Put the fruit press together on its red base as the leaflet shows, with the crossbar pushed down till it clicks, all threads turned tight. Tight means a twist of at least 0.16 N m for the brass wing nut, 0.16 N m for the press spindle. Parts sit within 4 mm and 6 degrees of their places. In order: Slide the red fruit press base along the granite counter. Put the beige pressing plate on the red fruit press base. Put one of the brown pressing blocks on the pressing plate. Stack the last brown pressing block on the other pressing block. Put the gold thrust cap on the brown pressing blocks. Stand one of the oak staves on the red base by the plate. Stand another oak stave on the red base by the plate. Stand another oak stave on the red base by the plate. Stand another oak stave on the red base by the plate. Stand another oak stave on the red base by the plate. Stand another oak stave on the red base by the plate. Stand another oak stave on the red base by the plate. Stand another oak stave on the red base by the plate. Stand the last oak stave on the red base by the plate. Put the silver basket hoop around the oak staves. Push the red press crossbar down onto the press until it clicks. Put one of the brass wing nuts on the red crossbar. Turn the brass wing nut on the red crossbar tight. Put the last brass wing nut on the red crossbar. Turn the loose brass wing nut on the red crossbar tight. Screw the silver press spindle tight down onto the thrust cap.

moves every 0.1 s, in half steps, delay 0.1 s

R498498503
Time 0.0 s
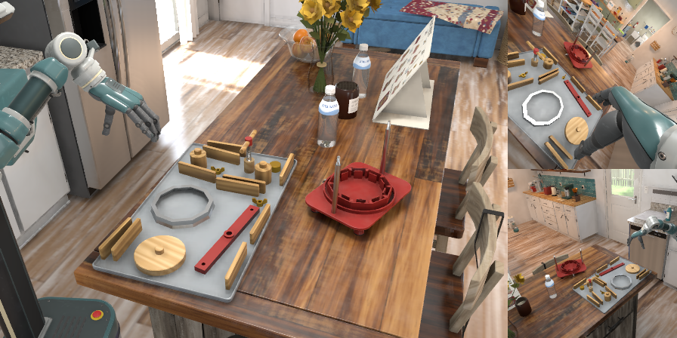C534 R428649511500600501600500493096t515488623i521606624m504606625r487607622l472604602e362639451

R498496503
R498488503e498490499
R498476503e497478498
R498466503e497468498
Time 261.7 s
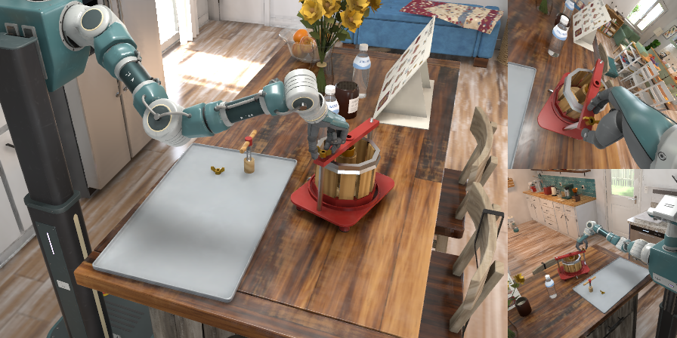C534 R539672521497600498575504566038t515520624i524573625m506573625r490540562l479539557e448647518

R491486486514500485500r500500502
R491486473518500483500r500500502l500500501
R500492460510500490500r500500502
R503498460r500500502
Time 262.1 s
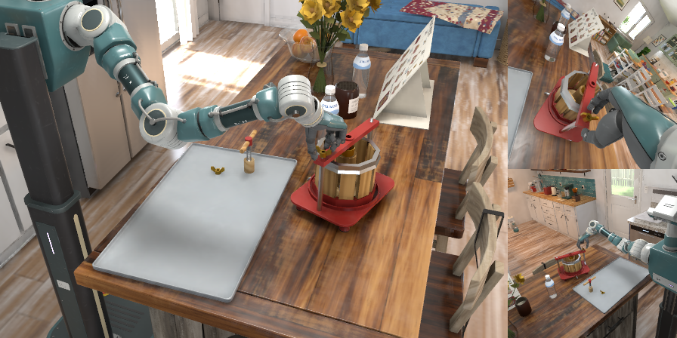C534 R538670517505600507575491566038t515520624i524573625m506573625r490540564l478539559e446649517

R489500469
R467500480i499498500
R449500494500498500500i499496500
R441500518500498500500i499493500
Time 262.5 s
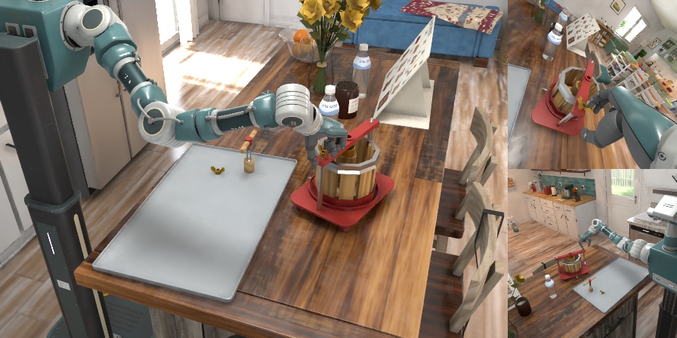C534 R536670511506600507575491566042t515520624i523580626m506574625r490540566l479539560e442650515

R440498550i501490499
R463498565i501492499
R504500558i501499500
R534502538i501502500
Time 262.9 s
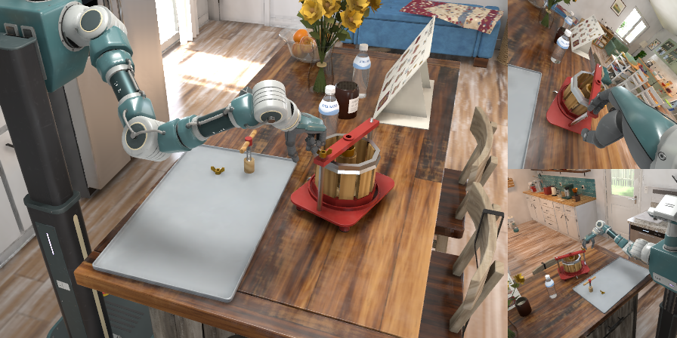C534 R526669519507600507574490566036t515520624i523570625m506572625r490540566l479539560e436656516

R546504515
R544504491
R543500467m501504501
R532498454m500504501
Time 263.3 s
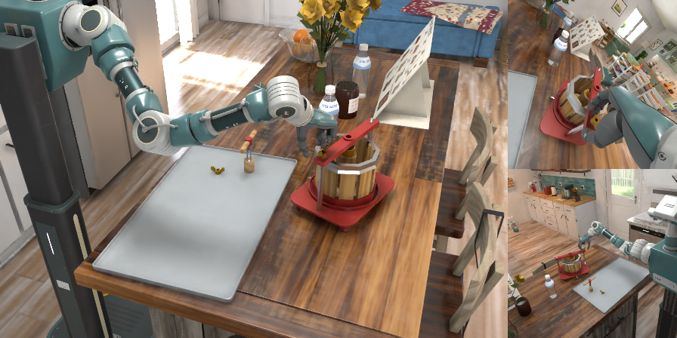C534 R536670521505600508574491567037t515520624i524573625m507572625r490540566l479539560e445651518

R511498456m500502501
R488498463
R469498471498500499500m500498500
R456500489i499496500
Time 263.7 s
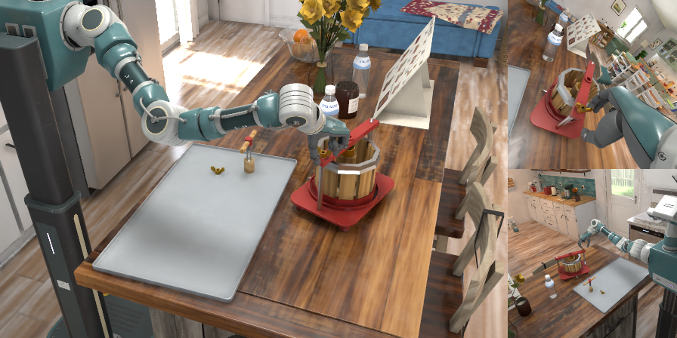C534 R538670512506600508574491567041t515520624i524577625m507576626r490540566l479539560e445648517

R442500516i499494500
R442500544i500493500
R461498561502498501500i501493500
R494498561i501498500
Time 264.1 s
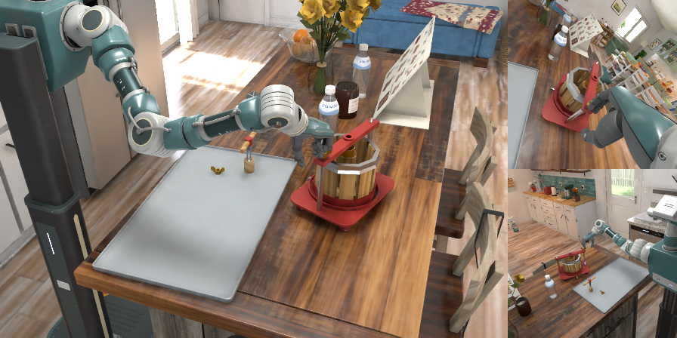C534 R527670515506600507574491566037t515520624i523572625m506573625r490540566l479539560e436656515

R523502545i501501500
R541502522499498502500i500503500
R549502495m500504501
R545502474
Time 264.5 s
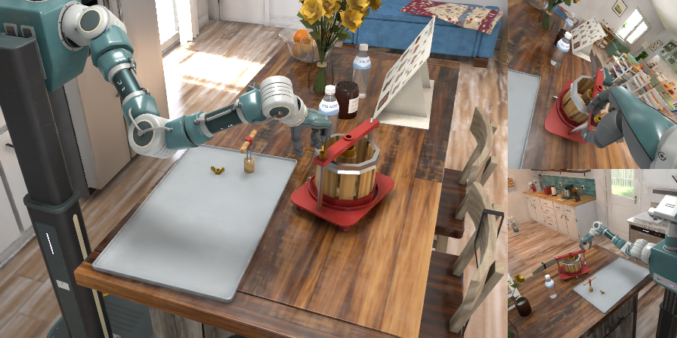C534 R533670522505600507573491567036t515520624i524572626m507571625r490540566l479539560e443653518

R534500458m499504501
R515498454m499502500
R492498461
R471498473498500499500m500499499
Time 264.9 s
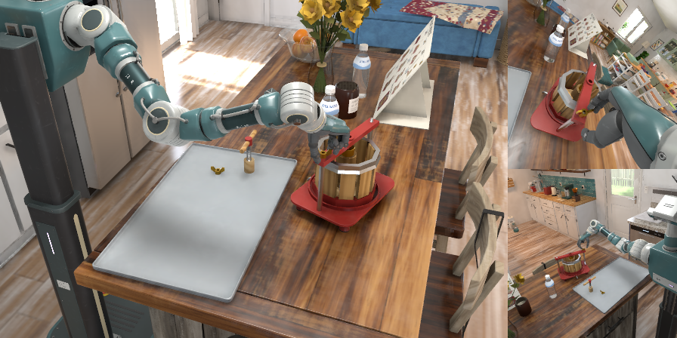C534 R539670514505600508573491568040t515520624i524576626m506575626r490540566l479539560e447647518

R454500485i500496499
R446500509i500494499m500498500
R440498540500498500500i501491499
R454498560i501493499
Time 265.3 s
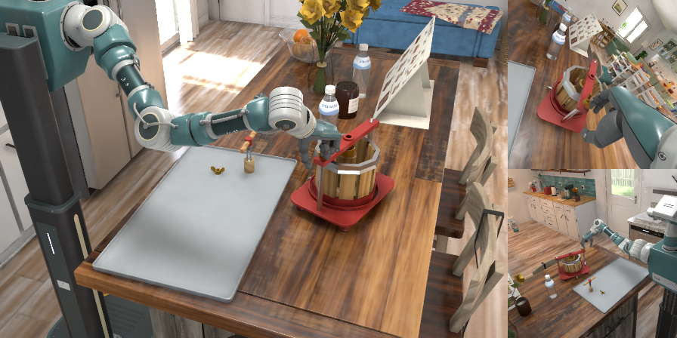C534 R531670511506600507574491567039t515520624i523574625m506574625r490540566l479539560e438654515

R488498562
R522502547502498501500i500501500m501501500
R541502526i500503500
R544502501i500503501m501504501
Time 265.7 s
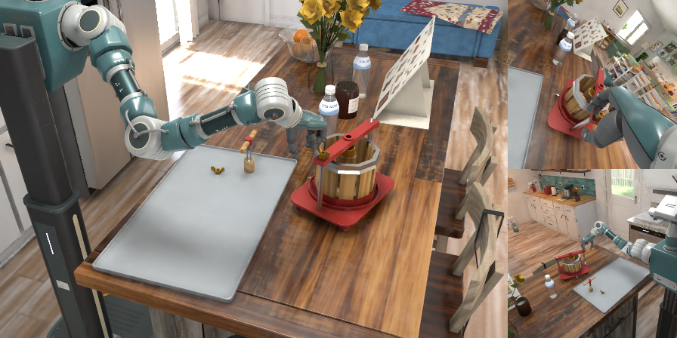C534 R530670522506600507573491568035t515520624i524571625m506570624r490540566l479539560e440656518

R547502478
R539500462m500505501
R521500456
R497498458
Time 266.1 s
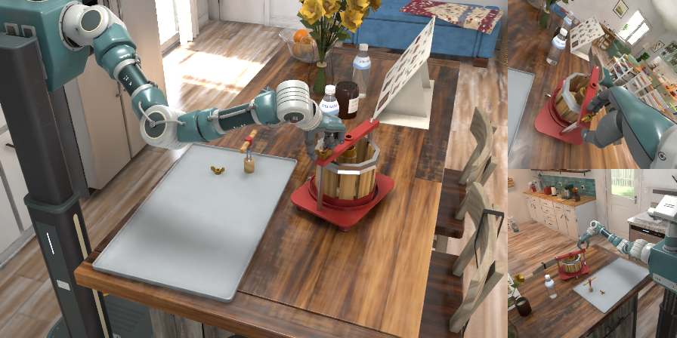C534 R539671516505600508572491568039t515520624i524573626m507576626r490540566l479539560e448648519

R477498467m499499500
R461498483m500498500
R444498505i499494499m500498500
R440500530i500492499
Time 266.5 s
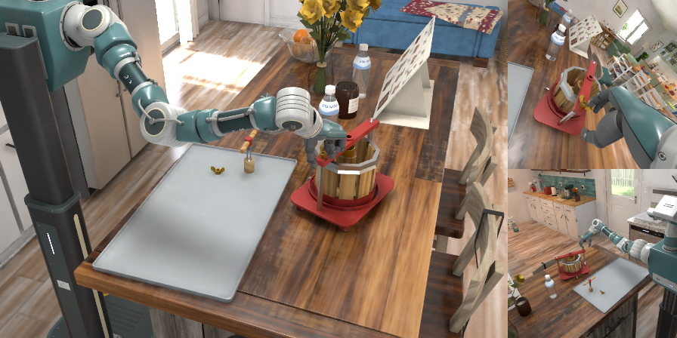C534 R535671510506600507573490568042t515520624i522580626m506574625r490540566l479539560e442651516

R448498556i501493499
R479498564500496500500i501497499
R515500549i501500500
R539504527i501502500
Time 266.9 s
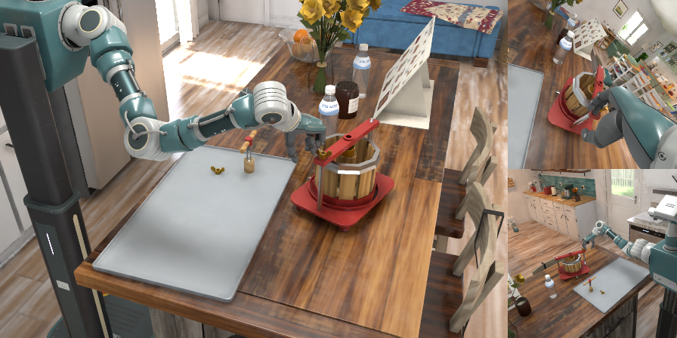C534 R527670520507600507572490569035t515520624i523570625m506571625r490540566l479539560e438657517

R548504506i500503501m500503501
R544502488m500504501
R537498475
R522496484497500500500m499503501
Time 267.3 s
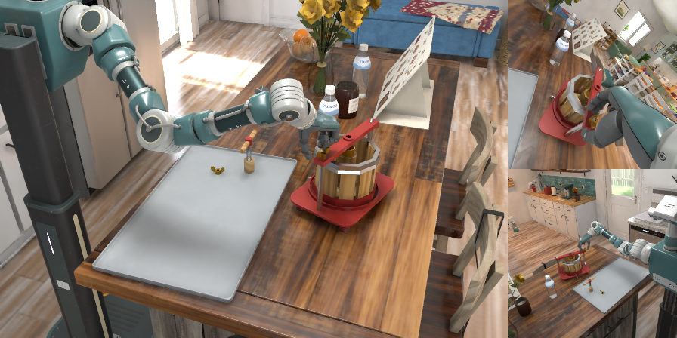C534 R537671520506600508572491569038t515520624i524573625m507573625r490540566l479539560e446651519

R503496515494500505500m499501500
R491496531492500507500m499500500
R492498524m500499499
Rm500498500
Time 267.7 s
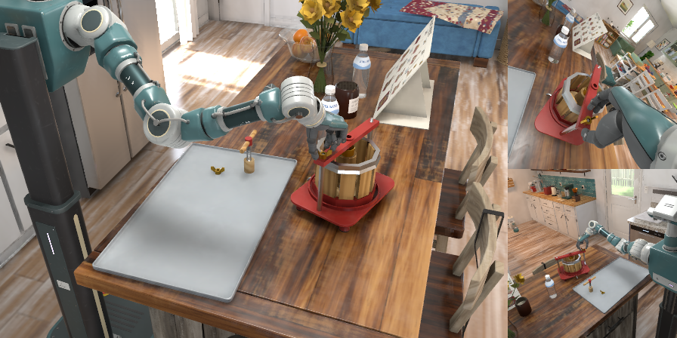C534 R538671522502600504572496570039t515520624i524573626m506575626r490540566l479539560e447650519

hold
hold
hold
hold
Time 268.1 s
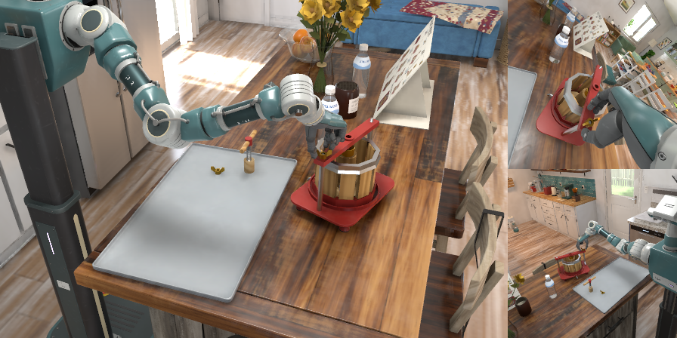C534 R538671522502600504572496569038t515520624i524573626m506573626r490540566l479539560e447650519

R496496502
hold
hold
hold
R499498504500502500500t500504500i500495500m500494500
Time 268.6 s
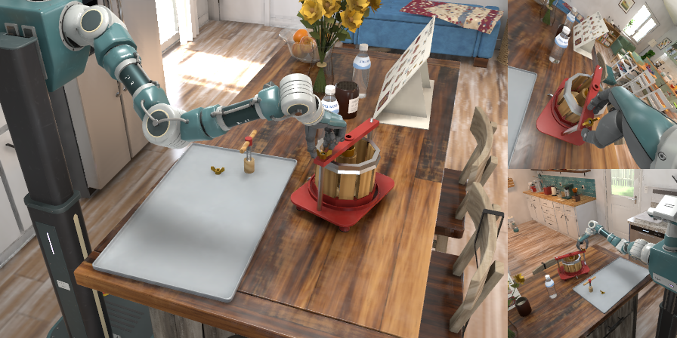C534 R538670522502600504572496569038t515520624i524573626m506573626r490540566l479539560e447650519

R498498503500504500500
R498498503500506500500t500504500i500494500m500494500
R498498503500506500500t500504500i500496500m500496499
R499500504500506500500t500504500i500497500
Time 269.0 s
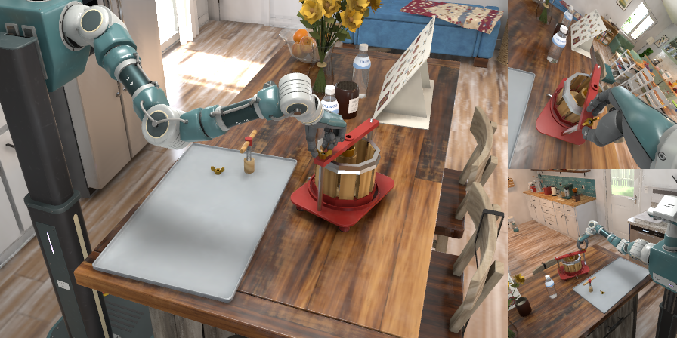C534 R538670522502600504574496567027t515525624i523567626m506567626r490540566l479539560e447651519

R500502503499508502500t500501500i500499500m500499500
R499500502499516502500t500504499i500497499m500497499r500500499l500500499
R498498503500524500500t501510497i499494498m500494498r500500497l501500498
R498498506501530498500t501516496i499491498m500491497l501500497e485512496
